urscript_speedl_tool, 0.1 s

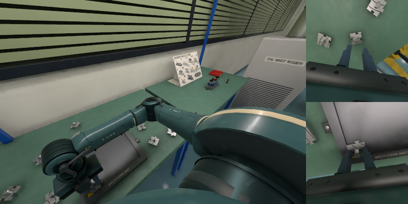R -220 456 119, 1 100 -1, 75 0 66, 28. L -519 387 99, 1 100 0, -34 0 -94, 28. Base. Camera 496, 0 59 81, 100 0 0

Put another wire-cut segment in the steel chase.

speedl(in_tool([0.000, 0.000, -0.050, 0.00, 0.00, 0.00]), a=5) # right
rq_move(189) # right
speedl(in_tool([0.001, 0.002, 0.054, 0.00, 0.00, 0.00]), a=5) # left
rq_move(189) # left
set_base([0.000, 0.000, 0.00])
